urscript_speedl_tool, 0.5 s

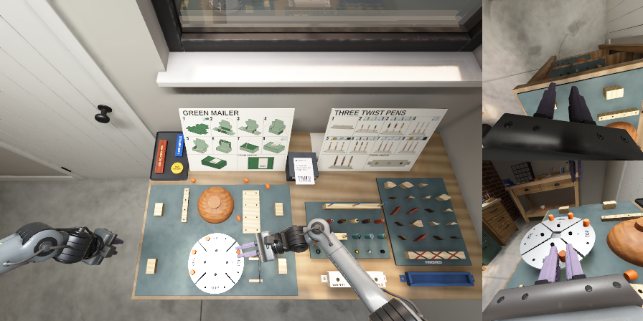R -3 864 -14, -92 34 -19, -21 0 98, 16. L -431 822 4, 0 100 0, 40 0 92, 27. Base. Head 0 69. Camera 1813, 0 93 36, 100 0 0

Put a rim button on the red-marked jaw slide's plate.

speedl(in_tool([-0.009, -0.003, 0.001, 0.00, 0.05, 0.01]), a=5) # right
rq_move(255) # right
speedl(in_tool([0.000, 0.000, 0.000, 0.00, 0.00, 0.00]), a=5) # left
rq_move(183) # left
set_base([0.000, 0.000, 0.000])
set_head([0.00, 0.00])
